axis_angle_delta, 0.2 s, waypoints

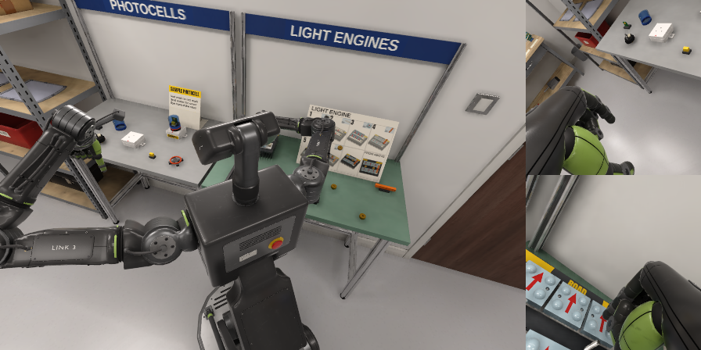R 629 -401 87, 20 -17 -96, 71 -65 26, 0, tips 21 44 80, 17 46 124, 6 44 75, -10 40 66, -23 38 60. L 379 332 334, 0 0 -100, -95 -32 0, 36, tips 15 -12 124, 15 -82 125, 6 -43 74, -10 -40 66, -22 -39 59. Base. Camera -351 178 870, 61 -37 -70, -47 -88 5

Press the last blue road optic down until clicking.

right position: -0.5 -0.7 -1.0; rotation: -0.02 1.00 -0.06 0.2; thumb: 0.1 0.0 0.0; index: 0.0 0.2 0.0; middle: 0.0 -0.1 0.0; ring: 0.0 0.0 0.0; little: 0.0 0.0 0.0
left position: 0.2 0.0 -0.1; rotation: -0.03 1.00 0.06 0.2; gripper: 3.6; index: 0.0 0.0 0.0; middle: 0.0 0.0 0.0; ring: 0.0 0.0 0.0; little: 0.0 0.0 0.0
base: 0.0 0.0 0.0
